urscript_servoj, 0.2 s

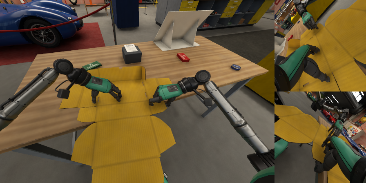R joints 23 43 -9 110 97 -84 -63, 430 -162 783, 0 30 -95, -1 95 30, 34, tips 16 13 109, 15 80 110, 6 43 74, -10 40 66, -21 39 59. L joints 57 40 -44 104 84 -80 -44, 487 79 795, 1 -1 -100, 0 100 -1, 96, tips 16 12 123, 21 -105 124, 4 -106 124, -13 -107 122, -28 -104 102. Torso joints 156. Base. Head -9 35. Camera 188 -12 1192, 64 -12 -76, -15 -99 4
servoj([0.4095, 0.7566, -0.1607, 1.9284, 1.6896, -1.4647, -1.1056]) # right
rq_move(165) # right
set_thumb([0.016, 0.013, 0.109]) # right
set_index([0.015, 0.080, 0.110]) # right
set_middle([0.006, 0.043, 0.074]) # right
set_ring([-0.010, 0.040, 0.066]) # right
set_little([-0.021, 0.039, 0.059]) # right
servoj([1.0009, 0.6910, -0.7714, 1.8080, 1.4649, -1.3879, -0.7655]) # left
rq_move(0) # left
set_thumb([0.016, 0.012, 0.123]) # left
set_index([0.021, -0.105, 0.124]) # left
set_middle([0.004, -0.106, 0.124]) # left
set_ring([-0.013, -0.107, 0.122]) # left
set_little([-0.028, -0.104, 0.102]) # left
set_torso([0.156])
set_base([0.000, 0.000, 0.0000])
set_head([-0.1500, 0.6187])

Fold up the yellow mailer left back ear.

servoj([0.4375, 0.7416, -0.1397, 1.9475, 1.7418, -1.4733, -1.0605]) # right
set_thumb([0.015, 0.013, 0.109]) # right
set_middle([0.006, 0.044, 0.075]) # right
servoj([1.0090, 0.6805, -0.7954, 1.7941, 1.4405, -1.4031, -0.7569]) # left
set_middle([0.003, -0.107, 0.126]) # left
set_base([0.000, 0.000, -0.0006])
